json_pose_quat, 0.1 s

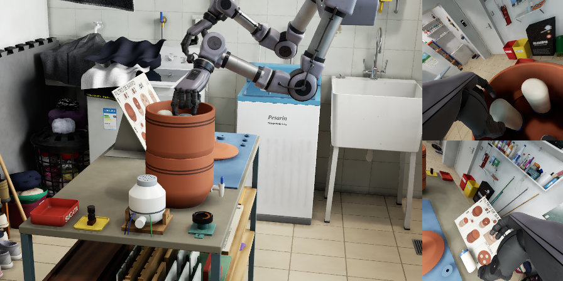R 530 -350 385, 0 0 -100, 94 35 0, 66, tips 15 6 125, 24 87 126, 5 87 126, -11 40 66, -27 38 59. L 507 351 305, 1 -1 -100, -58 -82 1, 34, tips 15 -13 124, 23 -80 125, 5 -43 74, -11 -40 66, -27 -38 59. Base. Camera 344 2094 754, 5 -96 -29, -100 -5 2
{"right": {"position": [0.530, -0.350, 0.385], "rotation": [0.000, -0.571, -0.821, 0.000], "gripper": 0.066, "thumb": [0.015, 0.006, 0.125], "index": [0.024, 0.087, 0.126], "middle": [0.005, 0.087, 0.126], "ring": [-0.011, 0.040, 0.066], "little": [-0.027, 0.038, 0.059]}, "left": {"position": [0.507, 0.351, 0.305], "rotation": [0.006, 0.953, -0.302, 0.005], "gripper": 0.034, "thumb": [0.015, -0.013, 0.124], "index": [0.023, -0.080, 0.125], "middle": [0.005, -0.043, 0.074], "ring": [-0.011, -0.040, 0.066], "little": [-0.027, -0.038, 0.059]}, "base": [0.000, 0.000, 0.000]}

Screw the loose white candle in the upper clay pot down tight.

{"right": {"position": [0.530, -0.350, 0.386], "rotation": [0.001, -0.570, -0.821, 0.000], "middle": [0.005, 0.088, 0.126], "little": [-0.027, 0.037, 0.059]}, "left": {"position": [0.506, 0.349, 0.301], "rotation": [0.000, 0.996, -0.090, -0.002], "middle": [0.005, -0.044, 0.073], "little": [-0.027, -0.037, 0.059]}}
